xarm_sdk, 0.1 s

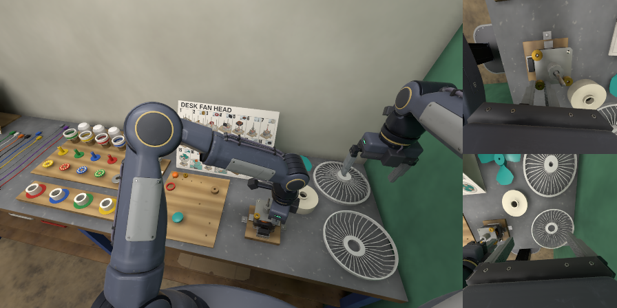R 465 -281 284, 0 0 -100, -1 -100 0, 110. L 379 -64 118, 0 0 -100, 98 -19 0, 19. Base. Camera 53 15 711, 69 14 -71, 19 -98 0
right.set_servo_cartesian([465.1, -281.0, 283.6, -180.0, 0.0, -0.5])
right.set_gripper_position(850)
left.set_servo_cartesian([379.4, -64.0, 118.2, 179.8, -0.1, 79.2])
left.set_gripper_position(144)
base.move(0.0, 0.0, 0.0)

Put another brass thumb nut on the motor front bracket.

right.set_servo_cartesian([465.1, -280.8, 283.5, -180.0, -0.1, -0.5])
left.set_servo_cartesian([379.3, -64.4, 113.3, 179.8, -0.1, 79.2])
left.set_gripper_position(0)
base.move(0.1, 0.0, 0.0)
